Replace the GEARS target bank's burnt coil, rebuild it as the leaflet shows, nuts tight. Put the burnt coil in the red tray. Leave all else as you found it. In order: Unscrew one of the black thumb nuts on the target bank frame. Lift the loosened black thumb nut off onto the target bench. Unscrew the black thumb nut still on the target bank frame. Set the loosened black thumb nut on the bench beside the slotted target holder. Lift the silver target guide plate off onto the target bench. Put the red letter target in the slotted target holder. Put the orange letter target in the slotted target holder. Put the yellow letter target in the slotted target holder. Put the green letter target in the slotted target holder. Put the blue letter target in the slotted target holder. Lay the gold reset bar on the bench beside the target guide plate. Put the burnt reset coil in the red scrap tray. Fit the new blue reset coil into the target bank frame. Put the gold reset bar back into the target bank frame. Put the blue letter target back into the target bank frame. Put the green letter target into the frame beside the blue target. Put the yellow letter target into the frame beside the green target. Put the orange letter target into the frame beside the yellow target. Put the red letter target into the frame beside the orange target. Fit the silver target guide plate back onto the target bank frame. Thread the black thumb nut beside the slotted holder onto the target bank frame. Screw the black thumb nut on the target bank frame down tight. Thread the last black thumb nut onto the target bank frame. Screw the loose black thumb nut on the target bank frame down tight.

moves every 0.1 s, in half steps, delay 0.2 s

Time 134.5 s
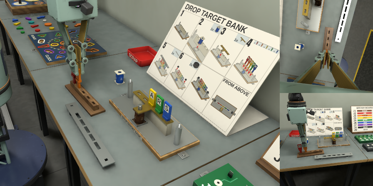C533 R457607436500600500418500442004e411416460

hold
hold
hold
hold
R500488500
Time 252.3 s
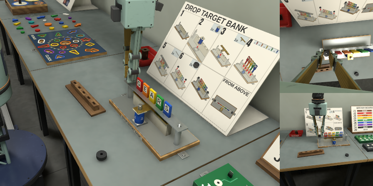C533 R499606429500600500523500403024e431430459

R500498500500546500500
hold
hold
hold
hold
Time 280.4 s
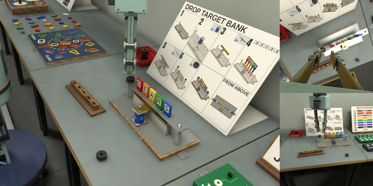C533 R498594424501600500506500400040e424424458

R490502459500426500500
R491504459500426500500
R491506459498426501500
R490506459498428501500
R490506461498428499500
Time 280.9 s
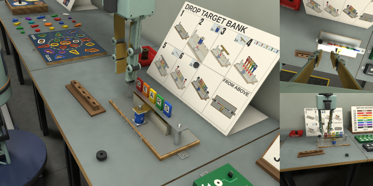C533 R495594413500600501565501424040e423426452

R490510459499428498500
R490510461500426500500
R492512461498428501500
R492512461498428501500
R490512461498428501500
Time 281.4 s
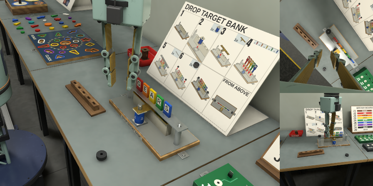C533 R493596403500600501598500479040e422428446

R490512461498426501500
R490514461498426499500
R490514459499428498500
R490514461500428500500
R490514461498428501500
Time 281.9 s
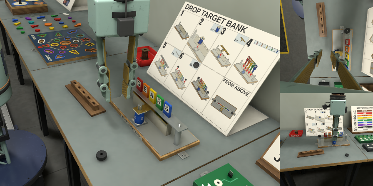C533 R490600392500600500590500544040e422431439

R491516463498426501500
R491516463498428501500
R491518463500428500500
R491518463499426498500
R491518463499426498500
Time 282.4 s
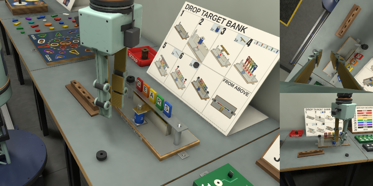C533 R488604383499600500545500589040e423435433

R491518463498428499500
R491520463498430501500
R492524461498430501500
R492530461498438501500
R490538459498454499500
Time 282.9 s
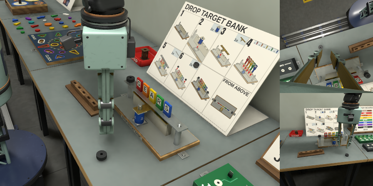C533 R486608373500600501481499598040e423439426

R493542471499472498500
R497540484
R499530496
hold
R500502500
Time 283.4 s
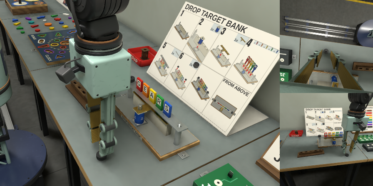C533 R484618365500600501447499585040e425446418

hold
R500500500498500501500
hold
hold
hold
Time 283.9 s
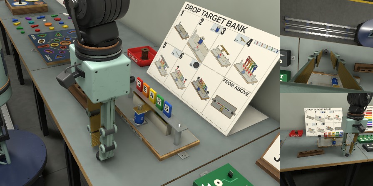C533 R484620365500600500448500585040e425447418

hold
hold
R500502500
hold
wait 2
R501508498
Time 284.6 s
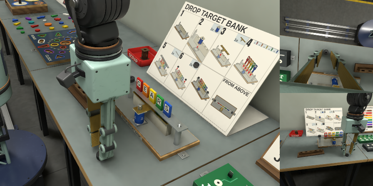C533 R484620365500600500448500585040e426447418

R501516498
R499524498
R500526500500500500460
R500518500
hold
hold
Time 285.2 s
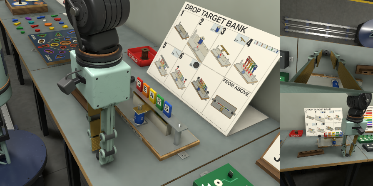C533 R484624365500600500448500585040e427450416

hold
hold
R500498500
R500488500
R502476501500498500500
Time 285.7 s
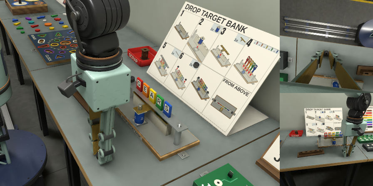C533 R484625365500600500448500585024e427450416

R516460505500490500500
R536450508500476500500
R554446513501458502500
R566450517501442502500
R573458519500434500500
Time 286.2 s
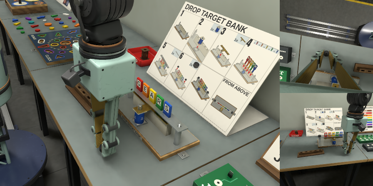C533 R487617365500600499441501581024e426447419

R575460519501430498500
R577462518501430498500
R579466518501432498500
R579470520499434498500
R579472520499434498500
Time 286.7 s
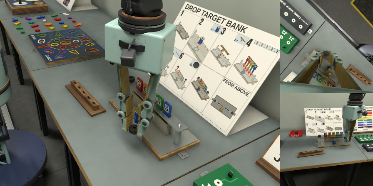C533 R505606370499600500407499536024e432447426

R577478520501436498500
R574484517501442498500
R561498515501460498500
R548512513499478498500
R527522506
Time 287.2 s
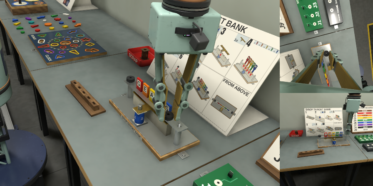C533 R525599375499600500402499479024e441453430

R509520503
hold
R498504499501500498500
hold
hold
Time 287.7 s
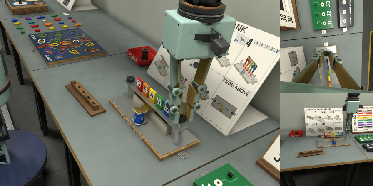C533 R532602377500600500405499470024e446458431

R501504502
R501508502
R501514502
R500518500500506500500
R500512500500534500500
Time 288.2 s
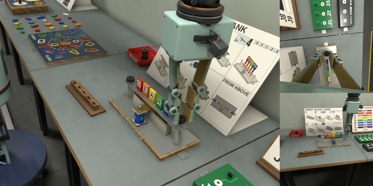C533 R532603377500600500405500469024e446458430

R500506500500564500500
R500504500498580501500
R500504500500584500500
R500504500500586500500
R500504500500586500500
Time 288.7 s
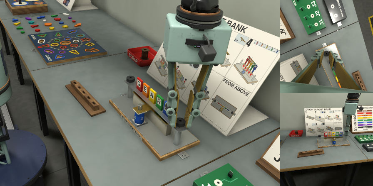C533 R532605377500600500400500506024e446459430

R501504502500584500500
R500504500500584500500
R498504501500586500500
R498504501500586500500
R498504501500584500500
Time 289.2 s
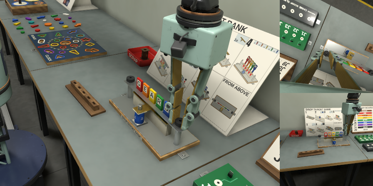C533 R532605377500600500431500572024e447459430

R499502502500584500500
R499502502500586500500
R499502502500586500500
R499502502500586500500
R499502502500586500500
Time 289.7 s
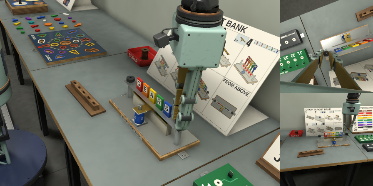C533 R532605376500600500499500600024e446459430

R499502502500584500500
R499502502500584500500
R499502502500586500500
R499502502500586500500
R499502502502584499500
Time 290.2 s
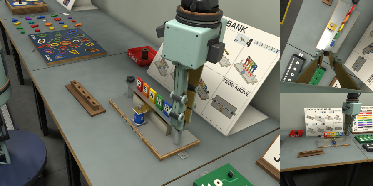C533 R532605376500600499568500573024e446459430

R499502502502584499500
R499502502502586499500
R499502504502586499500
R499502504502584499500
R501502504500584500500
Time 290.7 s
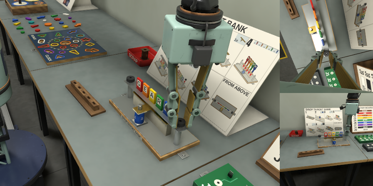C533 R532605376500600499600500507024e446459430

R501502502502586499500
R501502502502586499500
R501502502502586499500
R501502504500584500500
R501502504500584500500
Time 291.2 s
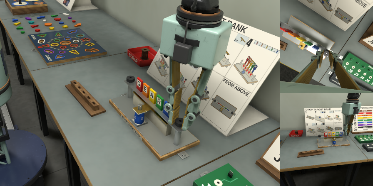C533 R532605376500600500577500437024e447459430

R501502504500586500500
R501502502500586500500
R501502502500586500500
R501502502500584500500
R501502502500572500500
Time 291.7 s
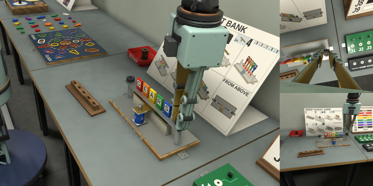C533 R532606376500600500513500401024e447459430

R501502502500542500500
hold
hold
R501502502500500500510
R501502502500500500507
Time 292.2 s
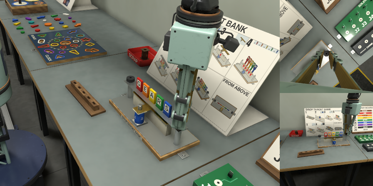C533 R532606376500600500466500406024e447459430

hold
hold
hold
R502498499
R502496499500498500500
